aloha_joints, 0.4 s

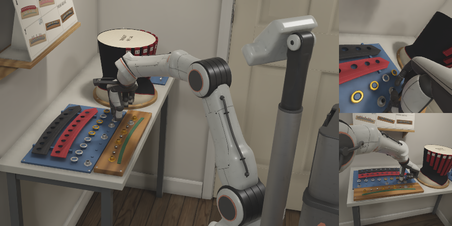R joints 26 25 86 -33 42 25, 699 -354 12, 0 0 -100, 67 -74 0, 5, tips 25 47 154, 25 86 157, 9 62 105, -14 57 94, -31 55 85. Torso joints 279. Base. Camera -259 1199 955, 38 -81 -45, -89 -45 6
[0.458, 0.429, 1.495, -0.582, 0.731, 0.435, 0.04, 0.025, 0.047, 0.154, 0.025, 0.086, 0.157, 0.009, 0.062, 0.105, -0.014, 0.057, 0.094, -0.031, 0.055, 0.085, 0.279, 0.000, 0.000, 0.000]

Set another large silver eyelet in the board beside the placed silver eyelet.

[0.459, 0.432, 1.507, -0.585, 0.710, 0.451, 0.00, 0.025, 0.053, 0.154, 0.026, 0.078, 0.156, 0.009, 0.061, 0.105, -0.014, 0.057, 0.094, -0.030, 0.055, 0.085, 0.279, 0.000, 0.000, 0.000]
